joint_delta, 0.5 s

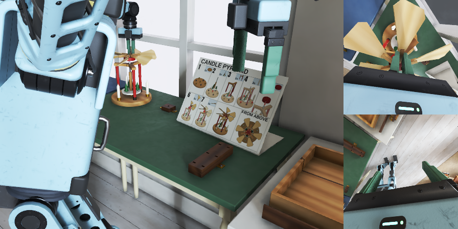R joints -1 126 36 118 -53 87 -137, 352 -320 456, 0 0 -100, 0 -100 0, 110. L joints 61 103 -67 62 108 -78 28, 208 801 242, -1 -1 -100, 94 -35 -1, 9. Torso joints 487. Base. Camera 129 -806 613, 16 90 -41, 98 -18 0

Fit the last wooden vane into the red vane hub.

L500497502497498498494511
